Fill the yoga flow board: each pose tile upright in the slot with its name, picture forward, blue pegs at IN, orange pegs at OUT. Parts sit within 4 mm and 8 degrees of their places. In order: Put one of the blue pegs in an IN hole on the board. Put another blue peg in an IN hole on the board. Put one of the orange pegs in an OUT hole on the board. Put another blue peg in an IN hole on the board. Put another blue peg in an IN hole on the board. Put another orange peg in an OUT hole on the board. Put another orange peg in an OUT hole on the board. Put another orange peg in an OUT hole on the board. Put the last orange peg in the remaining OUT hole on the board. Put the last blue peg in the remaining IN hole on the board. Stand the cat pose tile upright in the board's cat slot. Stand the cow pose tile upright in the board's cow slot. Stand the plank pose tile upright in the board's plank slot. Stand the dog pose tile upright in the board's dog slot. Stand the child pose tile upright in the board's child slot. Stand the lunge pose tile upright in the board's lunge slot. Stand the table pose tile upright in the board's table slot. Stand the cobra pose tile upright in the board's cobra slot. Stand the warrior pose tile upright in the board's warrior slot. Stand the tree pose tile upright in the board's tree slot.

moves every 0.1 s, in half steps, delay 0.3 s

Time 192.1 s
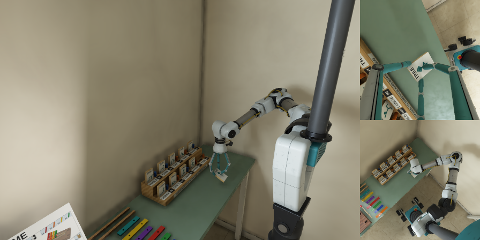C521 R559693542498600505496505400044t500466699i513507695m470521699e646585552

R474490574530498543500
R474492574532498542500
R473492575532496542500
R473492575533496543500m513480495
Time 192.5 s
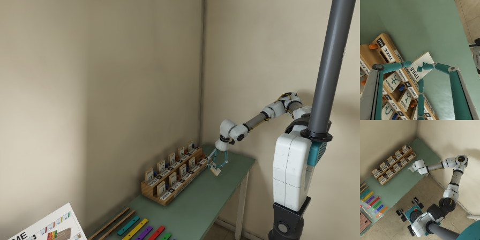C521 R553691558471593523494522403044t500466699i513507695m470521699e659590550

R472492577531496544500
R472494577531496544500
R470498578530496543500
R470504574532496542500
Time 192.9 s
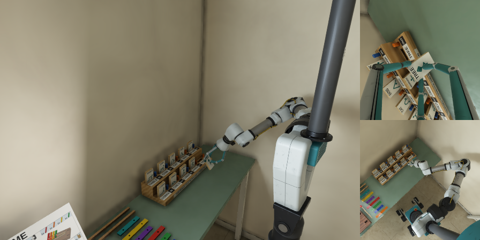C521 R547689572450578538488537408044t500466699i513507695m470521699e666597547

R472510566532496542500e500566488
R479518548527496537500e494564489
R486520528520496528500m512480495
R493514513512498518500
